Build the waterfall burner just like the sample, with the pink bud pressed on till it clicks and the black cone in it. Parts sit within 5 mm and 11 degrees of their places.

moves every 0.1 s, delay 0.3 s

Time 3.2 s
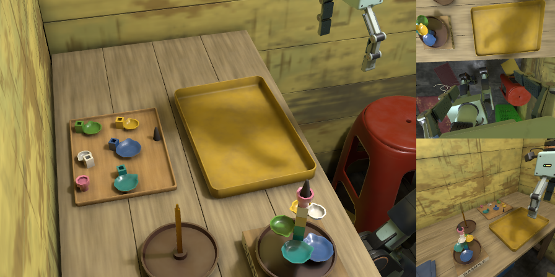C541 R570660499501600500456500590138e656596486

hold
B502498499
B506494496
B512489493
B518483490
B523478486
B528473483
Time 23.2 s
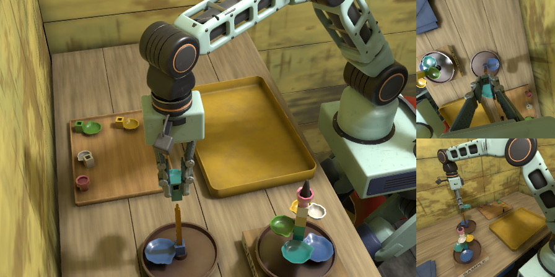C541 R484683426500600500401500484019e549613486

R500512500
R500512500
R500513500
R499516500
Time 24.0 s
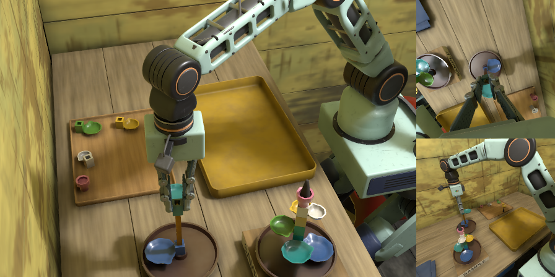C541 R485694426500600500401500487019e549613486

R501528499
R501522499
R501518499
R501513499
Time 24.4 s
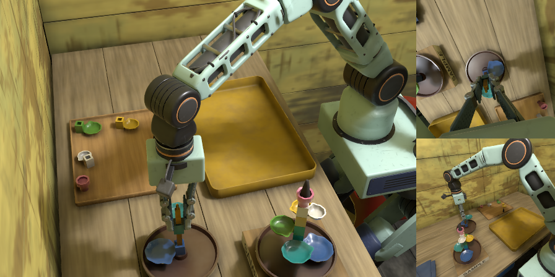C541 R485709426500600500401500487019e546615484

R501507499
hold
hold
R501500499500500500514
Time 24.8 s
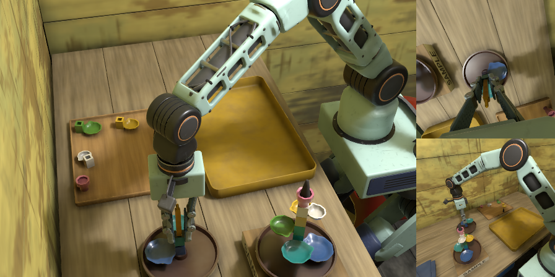C541 R485716426500600500401500487019e545617483

hold
hold
hold
hold
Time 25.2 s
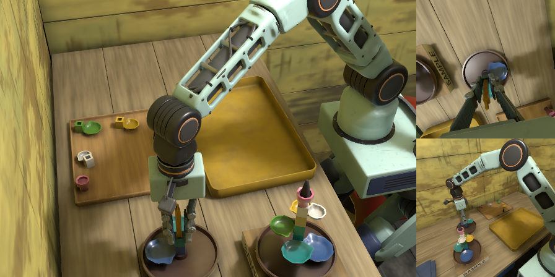C541 R485716425500600500401500487023e545617483

hold
R499491500
R500480500
R500466500
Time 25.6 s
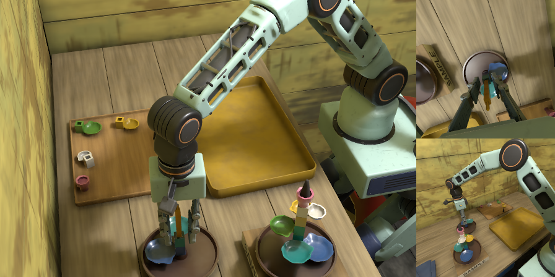C541 R485716425500600500401500487033e545617483

R500456501
R499450502
R496452506500501499500
R487463519500504499500
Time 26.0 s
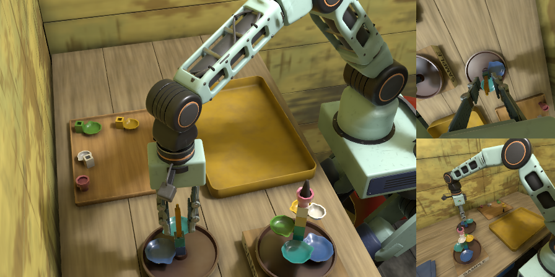C541 R485702425499600500401499487033e548614485

R478479533500508500500
R472493541499511500500
R470502543499514500500
R470509544499517500500
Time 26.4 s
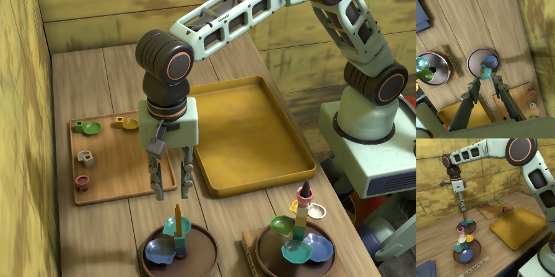C541 R480686433500600500400500493033e548612489

R471511542498519500500
R471512543498521500500
R471512543499523500500e491505508
R471512543499525501500
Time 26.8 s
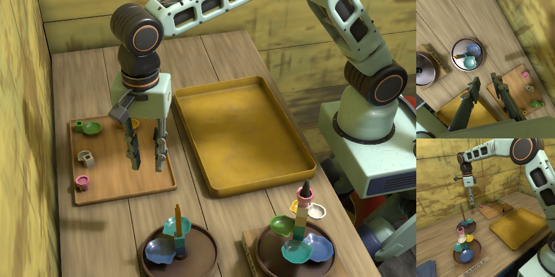C541 R468688450500600498401500514033e546612494

R471512542498525501500
R471512543498526502500
R470512544499527502500
R471511542499526502500
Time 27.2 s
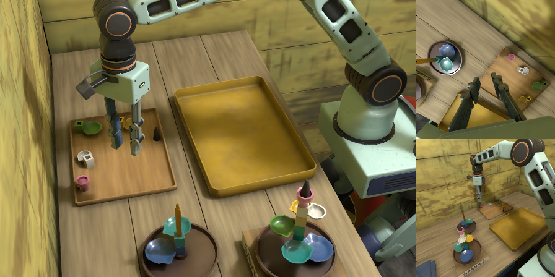C541 R456694468498600496412500548033e541615498

R471512542499526502500
R471512543499525502500
R470512544499525502500
R471513543499524502500
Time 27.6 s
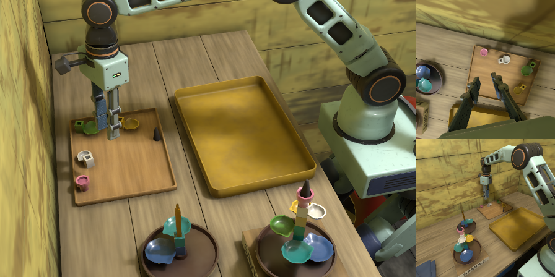C541 R441699489493600495442500581033e533620504

R472513542499522502500
R472516541500522503500
R472521540500522503500
R476528534500518502500
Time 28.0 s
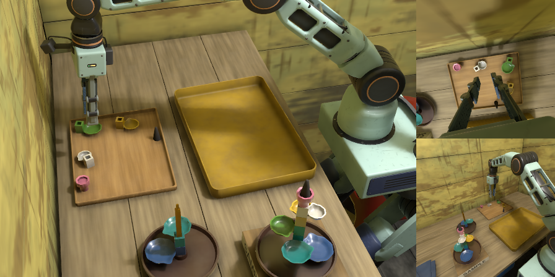C541 R430704506490599496471500596033e526627508

R482531526500513501500
R490528515501508501500
R495521506501504501500
R499510501500501501500
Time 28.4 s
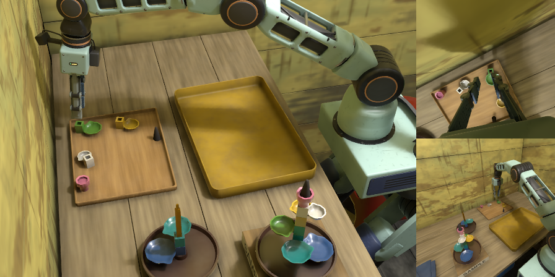C541 R419714522487599500499500600033e517639514

hold
hold
hold
hold
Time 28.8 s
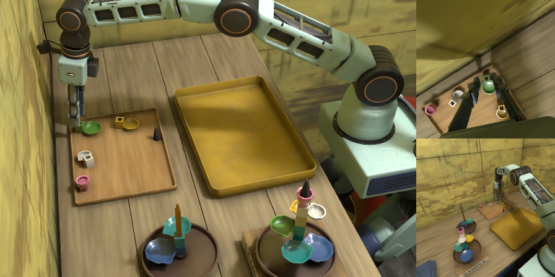C541 R417722525486599501505500600033e514643515

hold
R500505500
R500511500500499500500
R500514500
R500511500
R500506500
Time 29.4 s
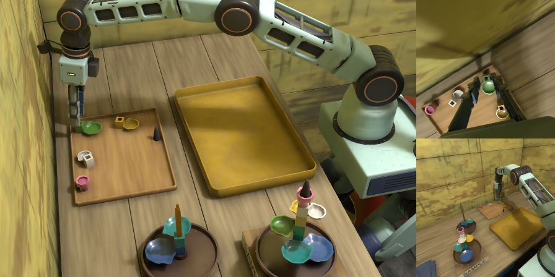C541 R417723525486599501505500600033e514644515

hold
hold
R500500500
R500500500500500500467
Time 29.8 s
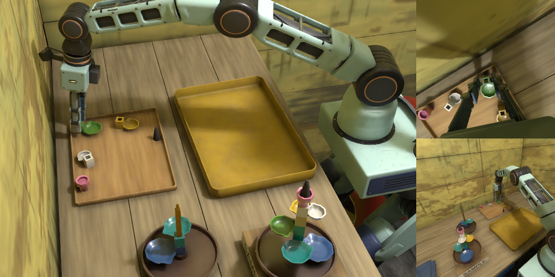C541 R417727525486599500504500600033e514644515

hold
hold
hold
hold
hold
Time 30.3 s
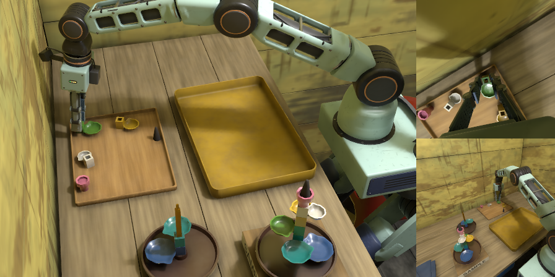C541 R418727525486599500504500600020e514644515

hold
hold
R500491500
R501479499
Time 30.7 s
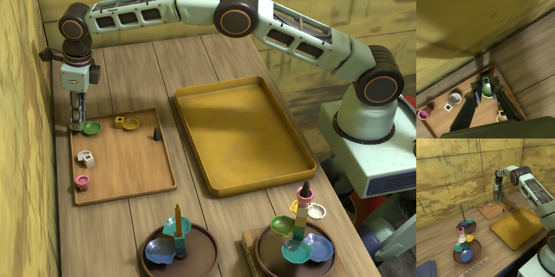C541 R418727525486599500504500600019e514644515

R504466495
R508459489
R515461477500499500500
R522469467
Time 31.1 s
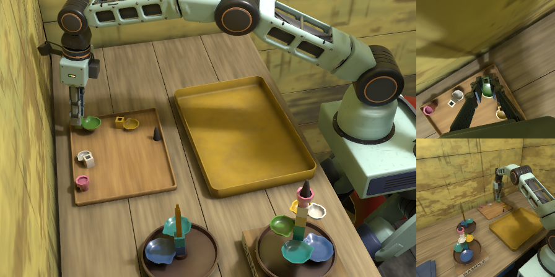C541 R418719524486599500504500600019e515641515

R527478460501498499500
R529482457
R530485456500498499500
R530485456499498500500
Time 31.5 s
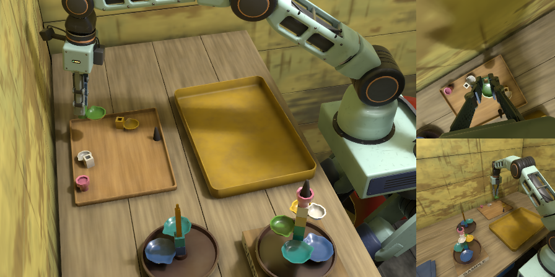C541 R425706513485599500503500600019e522632510

R530486457499498500500
R529485457500497499500
R529485457500497499500
R530485456500497499500
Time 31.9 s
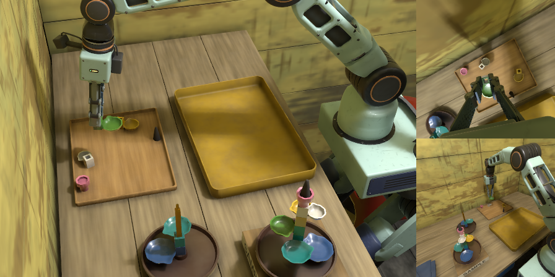C541 R440699492485599500500500600019e537617501

R530485456500497499500
R529485457500498499500
R529486457500498500500
R529485457499497500500
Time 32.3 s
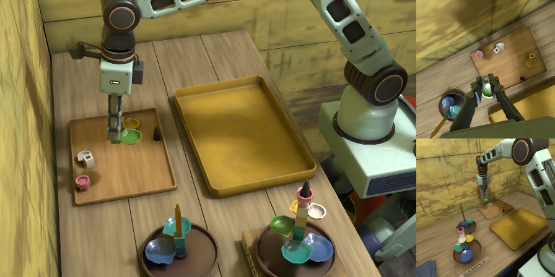C541 R451693476486599500495499600019e545612497

R530487456499497499500
R530489456500498499500
R530491455500498500500
R530493456500498500500
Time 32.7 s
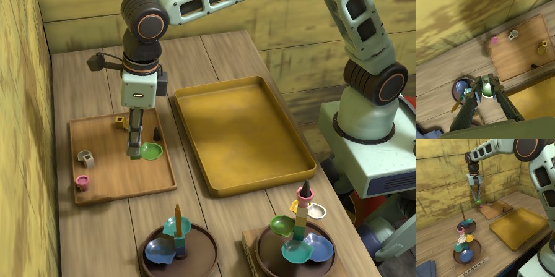C541 R465686454486599499491500600019e555608492

R529496458500498499500
R527498460
R520500470499499499500
R514500480
